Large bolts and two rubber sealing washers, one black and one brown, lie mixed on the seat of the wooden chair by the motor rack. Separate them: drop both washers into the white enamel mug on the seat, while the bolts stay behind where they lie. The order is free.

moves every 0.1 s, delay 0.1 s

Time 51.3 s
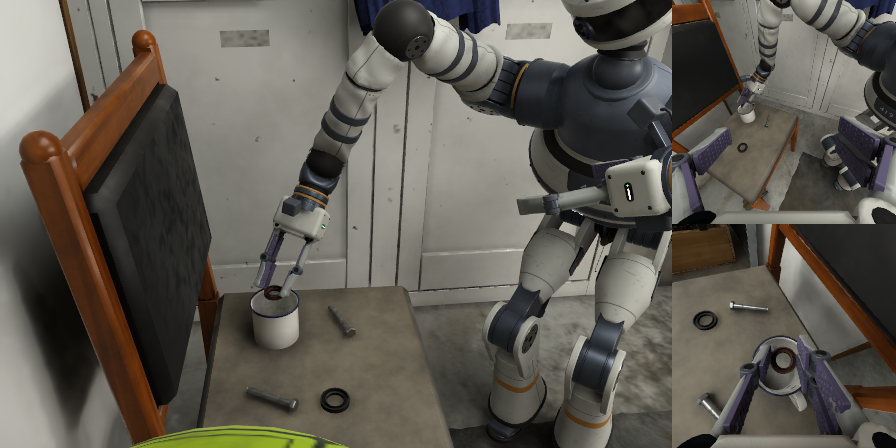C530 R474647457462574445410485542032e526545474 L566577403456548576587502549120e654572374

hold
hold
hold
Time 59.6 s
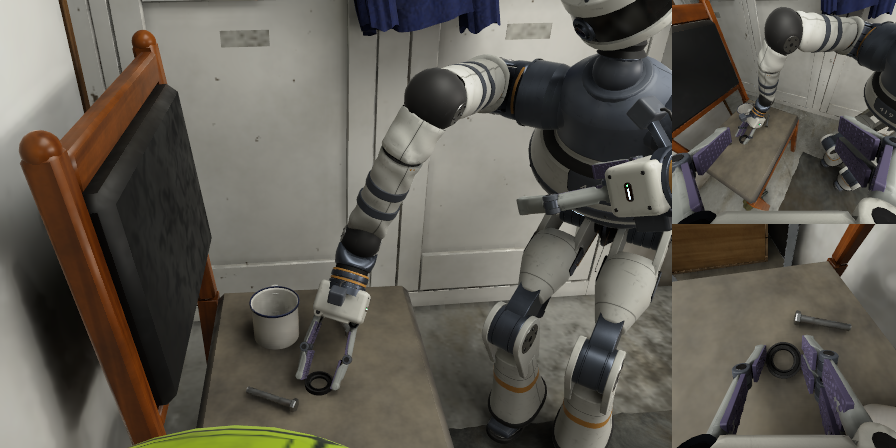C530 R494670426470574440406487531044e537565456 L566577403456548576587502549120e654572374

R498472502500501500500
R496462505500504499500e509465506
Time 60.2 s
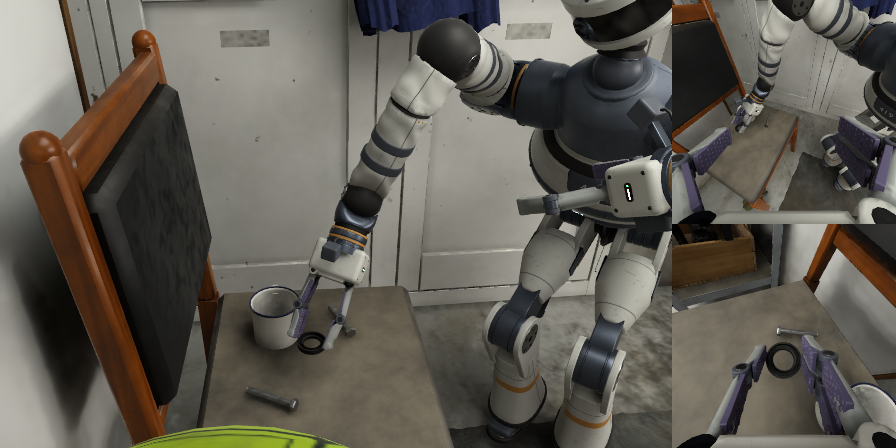C530 R490650431464574443410487541044e541549460 L566577403456548576587502549120e654572374

R474478539501510499500
R474490540501510499500
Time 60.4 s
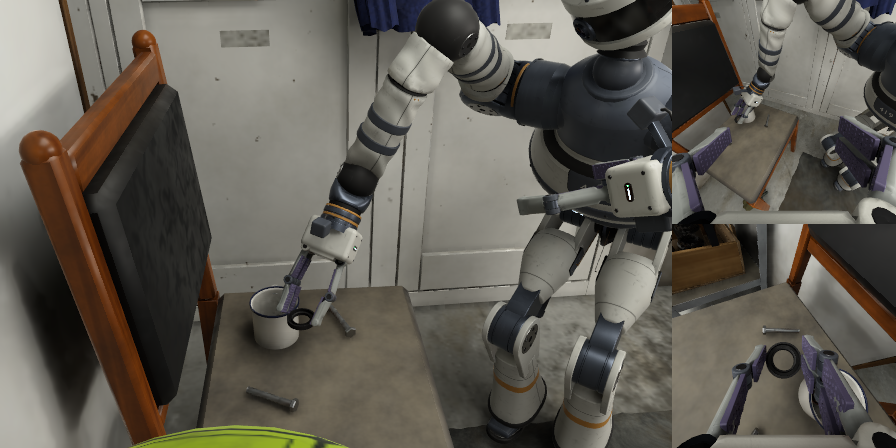C530 R486644438460574446413487547044e540542464 L566577403456548576587502549120e654572374

R475499538500509500500e487503507
R478506534500509500500e490512499
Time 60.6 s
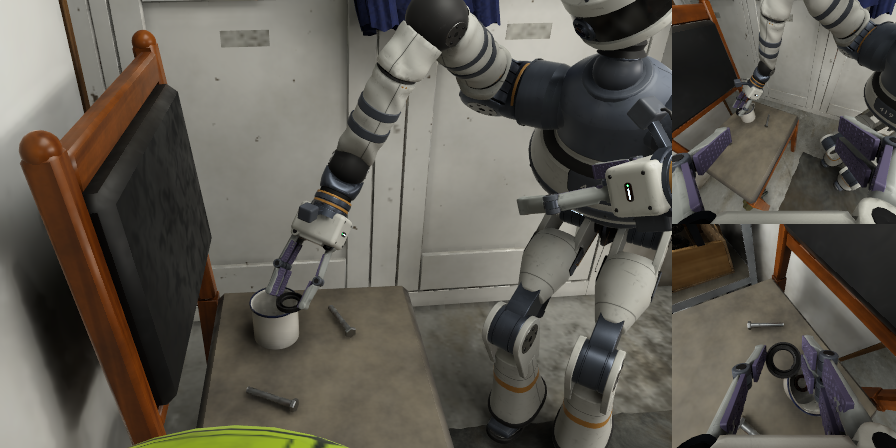C530 R481642446457575449416488553044e537539468 L566577403456548576587502549120e654572374

R482510527500507500500
R487512519
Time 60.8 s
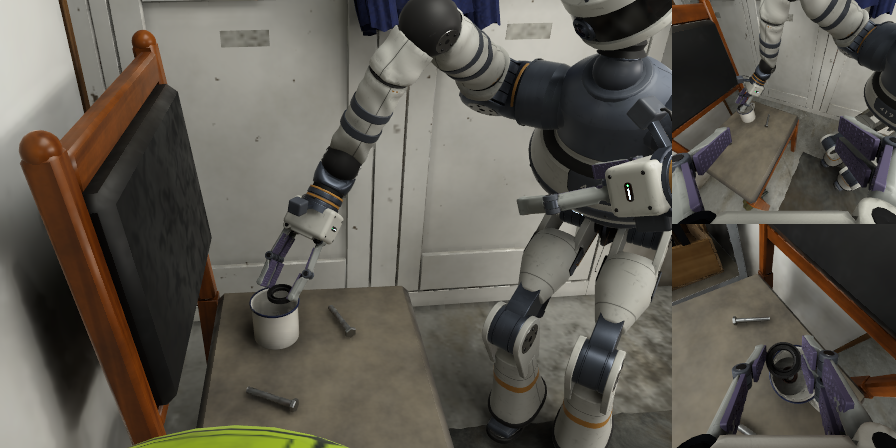C530 R477644452455575451419488557044e535541468 L566577403456548576587502549120e654572374

R492510512
R496506506
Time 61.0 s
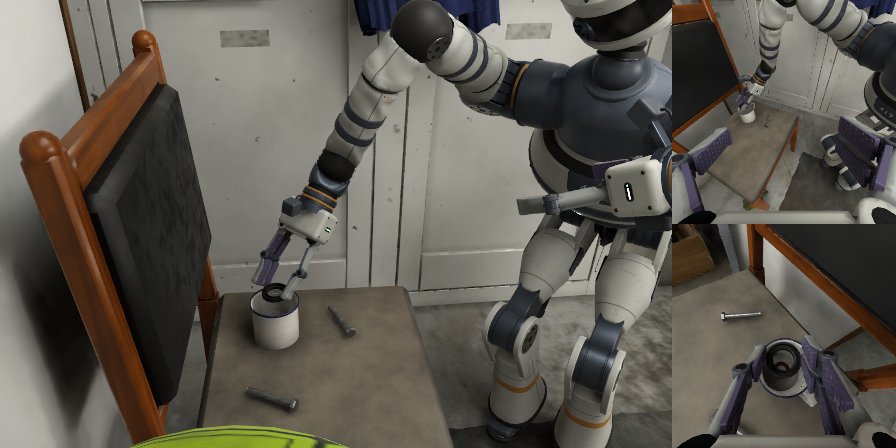C530 R474646456454575452420488559044e532544469 L566577403456548576587502549120e654572374

hold
hold
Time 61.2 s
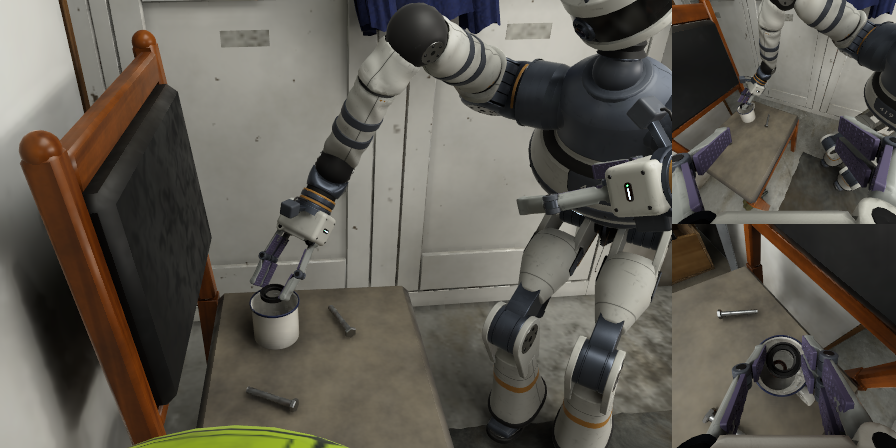C530 R474647457454575452420488559044e530545469 L566577403456548576587502549120e654572374

hold
R500500500500501500540
R500500500500501500540
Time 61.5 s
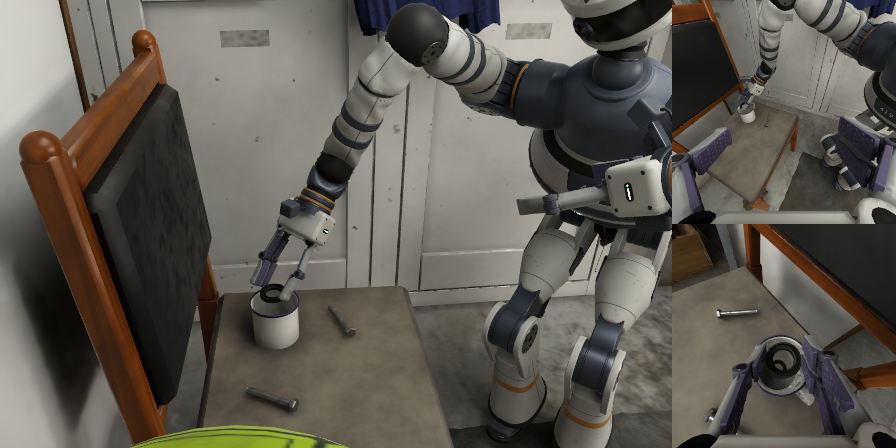C530 R474647457454575452420488559044e530545469 L566577403456548576587502549120e654572374

R500499499500500500540
R500499499500500500540
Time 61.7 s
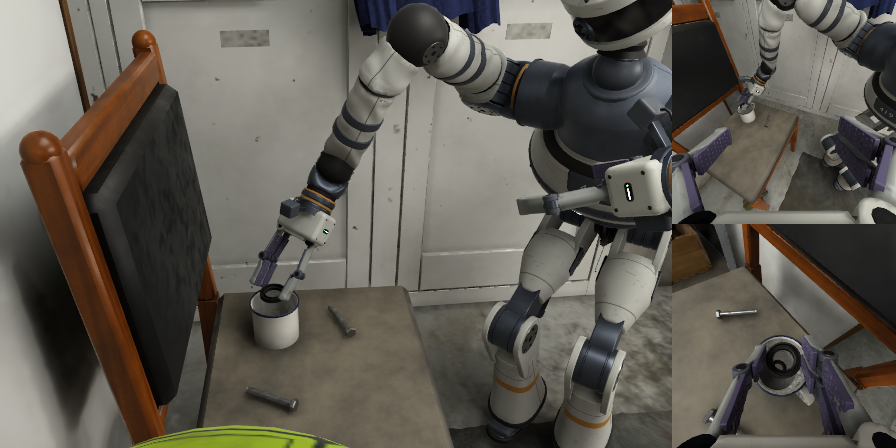C530 R474647457453575453421488560044e531545469 L566577403456548576587502549120e654572374

R500500500500500500540
R501500500500500500540
